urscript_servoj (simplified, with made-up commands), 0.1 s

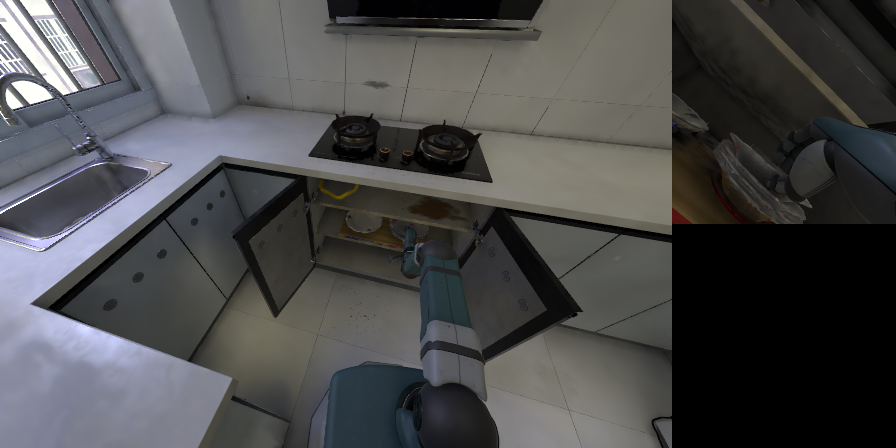R joints 9 87 70 -70 0, 798 -100 440, 81 -13 -57, 57 -8 82, 17, tips 15 28 124, 24 60 125, 7 60 124. Torso joints 319. Base. Head 6 46. Camera 20 181 1273, 69 7 -72, 10 -100 0
servoj([0.1548, 1.5247, 1.2275, -1.2165, -0.0048])
rq_move(211)
set_thumb([0.015, 0.028, 0.124])
set_index([0.024, 0.060, 0.125])
set_middle([0.007, 0.060, 0.124])
set_torso([0.319])
set_base([0.000, 0.000, 0.0000])
set_head([0.0987, 0.8002])

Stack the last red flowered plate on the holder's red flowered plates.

servoj([0.1545, 1.4979, 1.3044, -1.2658, -0.0046])
rq_move(200)
set_thumb([0.015, 0.027, 0.124])
set_index([0.024, 0.063, 0.126])
set_middle([0.007, 0.063, 0.125])
set_base([0.000, 0.000, -0.0004])
set_head([0.0967, 0.8003])
